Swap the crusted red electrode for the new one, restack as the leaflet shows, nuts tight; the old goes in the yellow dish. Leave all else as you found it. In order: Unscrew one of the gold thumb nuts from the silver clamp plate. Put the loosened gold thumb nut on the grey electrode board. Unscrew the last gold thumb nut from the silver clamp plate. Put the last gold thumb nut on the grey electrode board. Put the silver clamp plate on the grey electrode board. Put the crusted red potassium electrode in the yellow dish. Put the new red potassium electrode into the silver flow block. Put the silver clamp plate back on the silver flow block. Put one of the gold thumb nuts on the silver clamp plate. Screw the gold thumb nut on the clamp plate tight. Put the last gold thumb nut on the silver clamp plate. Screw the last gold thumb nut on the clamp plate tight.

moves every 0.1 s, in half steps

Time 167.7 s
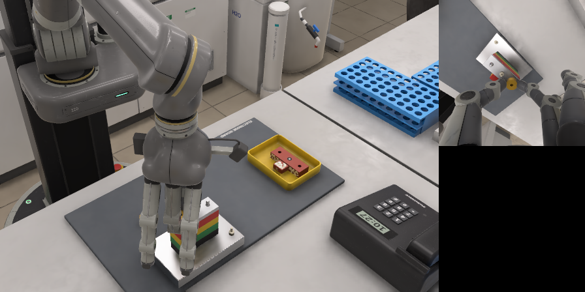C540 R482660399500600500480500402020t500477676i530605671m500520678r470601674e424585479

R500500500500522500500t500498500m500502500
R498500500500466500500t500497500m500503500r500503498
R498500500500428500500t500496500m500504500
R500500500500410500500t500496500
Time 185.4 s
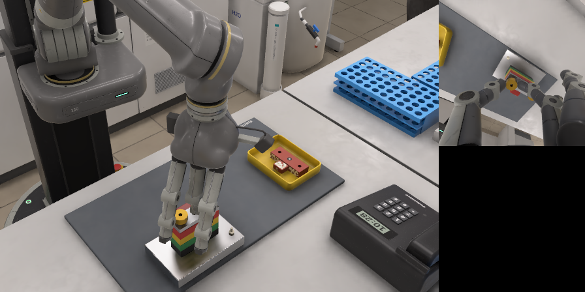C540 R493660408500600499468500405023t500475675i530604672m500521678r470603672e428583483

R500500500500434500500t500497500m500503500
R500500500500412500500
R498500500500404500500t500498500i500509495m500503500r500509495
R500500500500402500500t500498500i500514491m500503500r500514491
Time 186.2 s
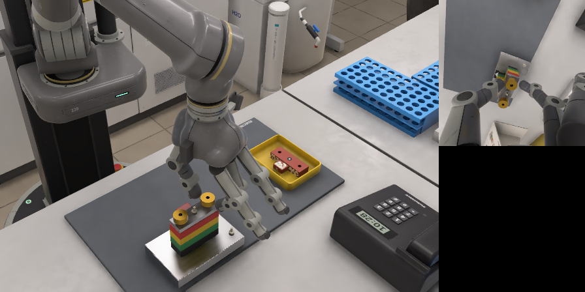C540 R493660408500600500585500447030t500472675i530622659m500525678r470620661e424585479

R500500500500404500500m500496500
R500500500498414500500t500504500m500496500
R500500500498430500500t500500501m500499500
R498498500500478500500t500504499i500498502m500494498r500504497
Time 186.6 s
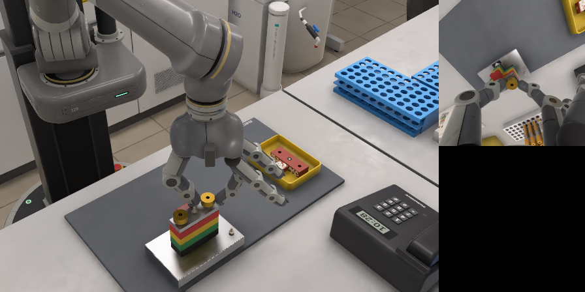C540 R493660408501600499599499512023t500476676i530624657m500522678r470619662e422585477

R500500500502530500500t500508497i500495504m500486495r500501500
R500500500500568500500t500512495i500493506m500480492r500496503
R500500500500590500500i500492506r500491507e507498505
R500498500500598500500t500512496i500492506m500482493r500492506
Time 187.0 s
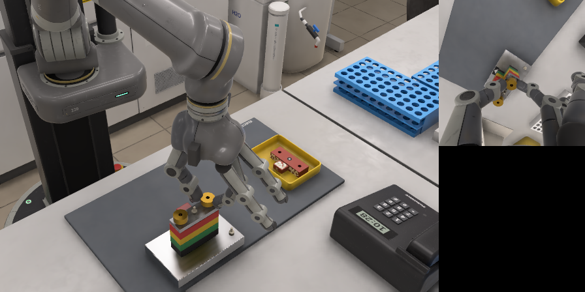C540 R493660408501600500591499458018t500478675i530617663m500519677r470612667e423585478

R500498500500598500500i500492506m500482493r500495503
R500498502500598500500i500492505r500498501
R500498500500598498500i500492505
R500498500500598498500i500492505r500503498
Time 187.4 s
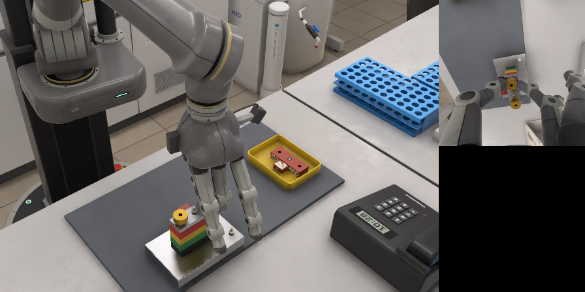C540 R493660408500600499538499407018t500478675i530607669m500519677r470604673e426584481

R500498500500598500500i500492505
R500500500502596500500i500492504e509498505
R500498500500582498500i500491504
R500498500500562500500
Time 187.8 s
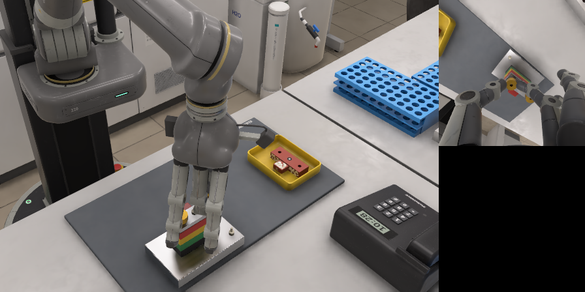C540 R493660408500600499472500404018t500478675i530597675m500519677r470605672e428583483

R500498500500536500500
hold
R500498500
hold
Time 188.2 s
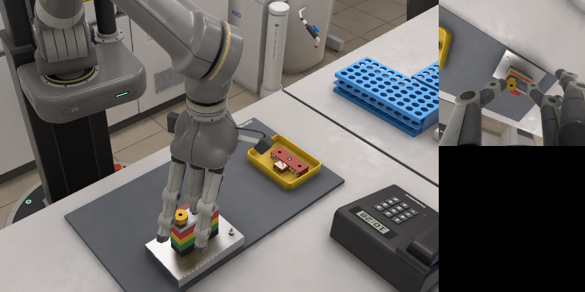C540 R493660408500600500462500407018t500478675i530595676m500519677r470605672e429583483

R500498500500494500500t500509497m500486495r500502498
R500498500500474500500t500503499m500495499r500501499
R500500500500450500500t500499500m500501500r500501500
R500500500500426500500t500498500m500502500
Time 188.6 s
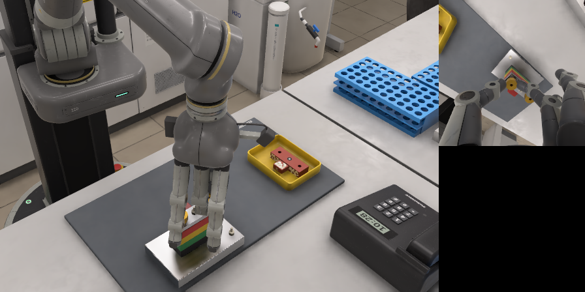C540 R493660408500600499489500401021t500476676i530595676m500520678r470603674e428583483

R502500500500408500500t500497500m500503500
R500500500500402500500t500497500m500503500
R498500500500402502500t500497500i500502499m500503500e485508485
R500500500500402502500i500507497r500504497
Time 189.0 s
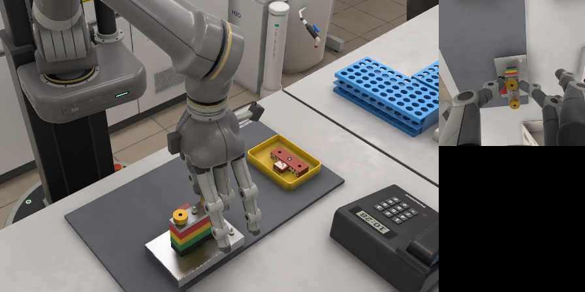C540 R493660408500600500559500419028t500473676i530596675m500524678r470605672e425584480

R500500500500402500500i500518490m500502500r500512492
R500500500500402500500t500505500i500528482m500495500r500519485
R500500500500402500500t500505500m500495500
R500500500500406500500
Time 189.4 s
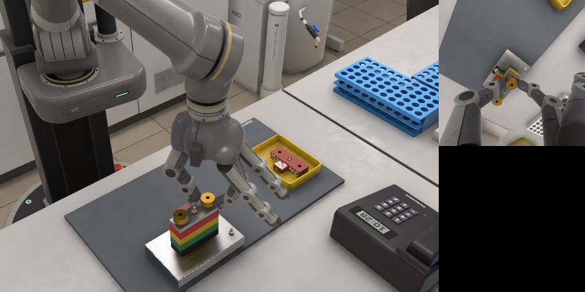C540 R493660408501600500598499482022t500476676i530623658m500521678r470618662e423585478

R500500500500422500500t500501500i500503497
R500500500498452500500t500505498i500499501m500492497r500505496
R500500500498504500500t500510496i500495504m500484494r500501499
R500500500500550500500t500513495i500493506m500479492r500496503e502500502
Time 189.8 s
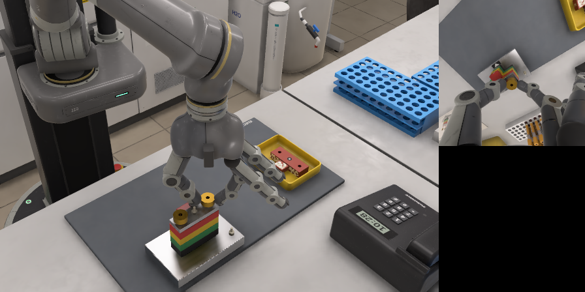C540 R493660408501600499600499500019t500477675i530621660m500519677r470619662e422585477

R500500500502580500500i500493506r500492506
R498500500502596500500t500513496i500492506r500494505
R500498500500600500500i500492506r500497502
R500498500500598500500i500492506r500499501
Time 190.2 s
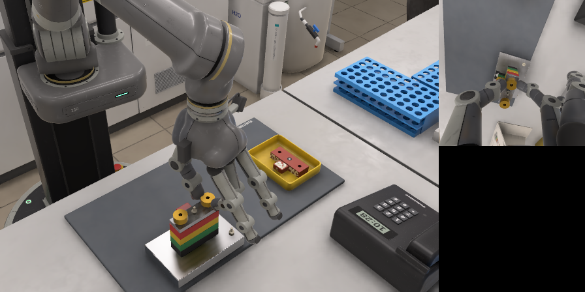C540 R493660408500600500575500434018t500477675i530612667m500519677r470609669e424585479

R500500500500598500500i500492505
R500500502500598500500i500494504r500497502e507494507
R500498502500598500500
R500500500500598498500i500497502r500499501
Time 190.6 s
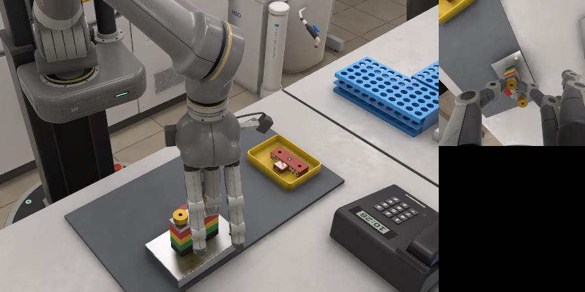C540 R493660408500600500510500400018t500478675i530606672m500519677r470607671e426584481

R500500500500592498500t500507498i500498501m500489496
R500498500500578500500t500501500i500501500m500499500r500501499
R500500500500542500500t500499500m500501500
R500500500500488500500t500498500m500502500
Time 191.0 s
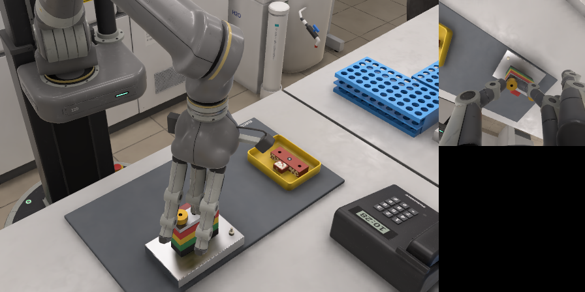C540 R493660408500600499465500406021t500477676i530606672m500521678r470605672e429583483

R498500500500442500500t500496500m500503500
R500500500500416500500t500496500m500503500
R500500500500404500500t500496499
R500500500500400500500t500498500i500507495m500503500r500506496e485508485
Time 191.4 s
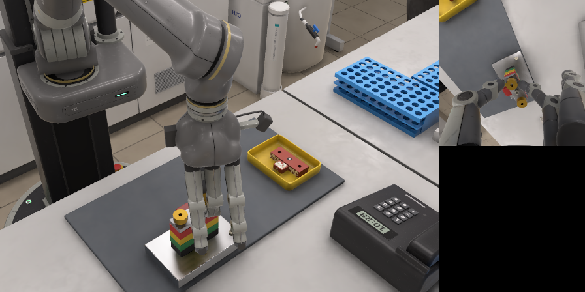C540 R493660408501600500531500405029t500472675i530606671m500524678r470603673e427583482

R500500500500402500500i500512491r500514490
R500500498498402500500i500513490r500513491
R500500500498402502500t500502500i500513489m500497500r500518485
R500500502500402502500t500505500m500495500
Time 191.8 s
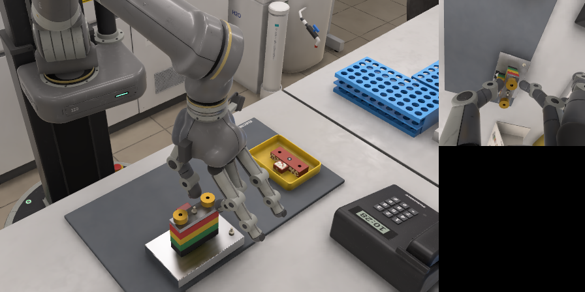C540 R493660408500600499588499452029t500472676i530621660m500524678r470617664e424585479

R500500500500402500500m500495500
R498500498500410500500t500505500m500496500e487508487
R500500500500426500500t500501500r500506495
R500500500500468500500t500505498i500497503m500490496r500504497
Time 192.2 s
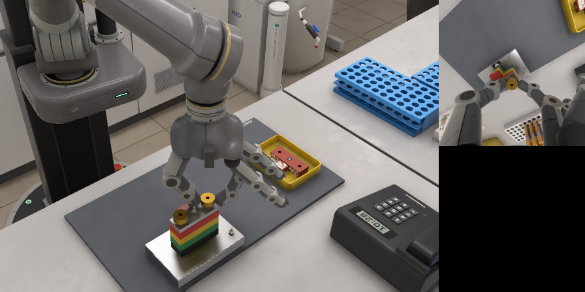C540 R493660408501600500599499511022t500476676i530624657m500521678r470621661e421586477

R500500500500524500500t500509496i500494505m500482493r500499501
R500500500500566502500t500512495i500493506m500480491r500493506
R500498500500588500500t500511496i500492506m500481492r500491507
R500498500500598500500t500512496i500492506m500481492r500491507
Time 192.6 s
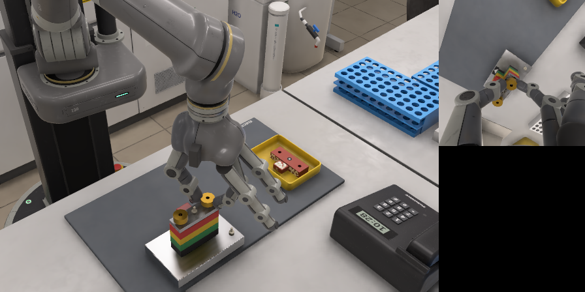C540 R493660408500600500592499460019t500477675i530616664m500519677r470615666e423585478

R498498502500598500500i500492506m500481493r500493505e507496507
R500498500500598500500i500492505r500494504
R500496500500598498500i500492505r500497502
R500498500500598498500i500492505r500497502
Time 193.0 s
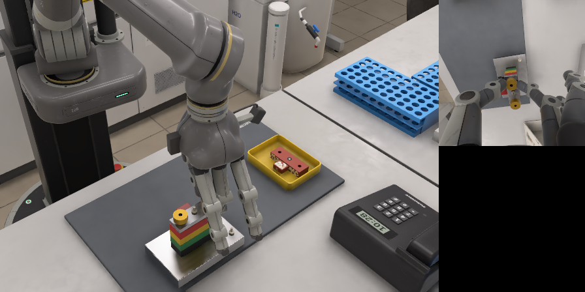C540 R493660408500600500539499408018t500477675i530607670m500519677r470608670e425584480

R500498502500598500500i500492505r500496502
R500498502500598500500t500510497i500493503m500484494r500497501
R500498500500586500500t500504499i500500499m500493498r500501500
R500498500500570498500t500499500i500505497m500501500r500504498
